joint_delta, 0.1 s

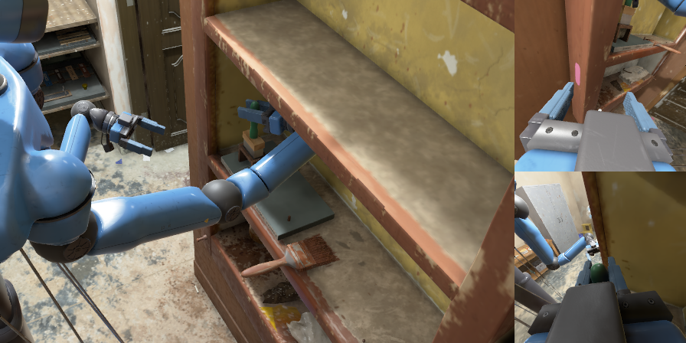R joints -11 62 47 87 -113 -74, 601 97 1376, -52 84 -17, 85 53 0, 29. L joints 55 -5 119 80 -102 -69, 416 326 1163, 72 -65 -24, -67 -75 0, 94. Torso joints 827. Base. Camera 54 -920 2235, 37 63 -68, 88 -47 4

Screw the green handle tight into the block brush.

R502482538500518524471 L500500501500500500500 B500500500
